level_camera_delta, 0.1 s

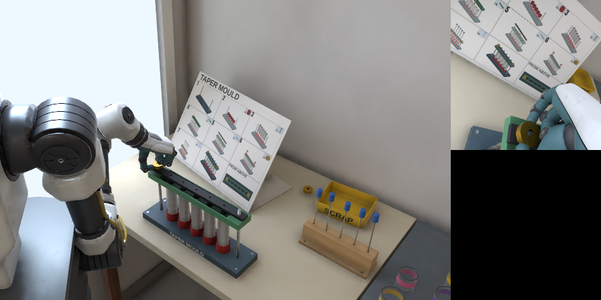R -171 781 1046, 0 100 0, 84 0 54, 13, tips 17 27 107, 17 66 108, 7 45 63, -10 42 57, -22 41 52. Base. Camera 1729, 1 56 83, 100 -1 0

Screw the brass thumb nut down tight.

R501500501499514500504t500497500i500503500m500499501r500500500l501499500 B500500500
